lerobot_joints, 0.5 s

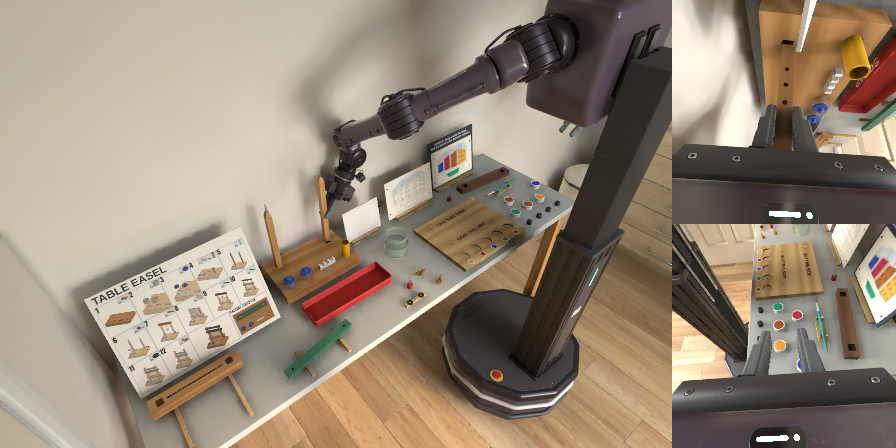R joints 18 97 -84 106 -19 46 -173, 195 -316 1007, 0 82 -57, 100 0 0, 28. L joints 49 54 -80 61 -59 -44 3, 457 552 921, 0 58 -82, -100 0 0, 17. Torso joints 945. Base. Camera -459 1079 1797, 64 -39 -66, -57 -82 -7
{"right_j1.pos": 18.3, "right_j2.pos": 96.7, "right_j3.pos": -83.9, "right_j4.pos": 106.2, "right_j5.pos": -18.8, "right_j6.pos": 46.5, "right_j7.pos": -173.2, "right_grip.pos": 26, "left_j1.pos": 48.7, "left_j2.pos": 54.0, "left_j3.pos": -79.8, "left_j4.pos": 61.1, "left_j5.pos": -59.3, "left_j6.pos": -43.9, "left_j7.pos": 3.4, "left_grip.pos": 16, "t1.pos": 945.2, "forward.pos": 0.0, "left.pos": 0.0, "turn_left.pos": 0.0}

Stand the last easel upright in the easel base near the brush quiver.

{"right_j1.pos": 18.3, "right_j2.pos": 96.7, "right_j3.pos": -83.9, "right_j4.pos": 106.2, "right_j5.pos": -18.8, "right_j6.pos": 46.5, "right_j7.pos": -173.3, "right_grip.pos": 26, "left_j1.pos": 48.0, "left_j2.pos": 52.7, "left_j3.pos": -80.5, "left_j4.pos": 59.1, "left_j5.pos": -56.8, "left_j6.pos": -43.3, "left_j7.pos": 1.8, "left_grip.pos": 0, "t1.pos": 945.2, "forward.pos": 0.0, "left.pos": 0.0, "turn_left.pos": 0.0}
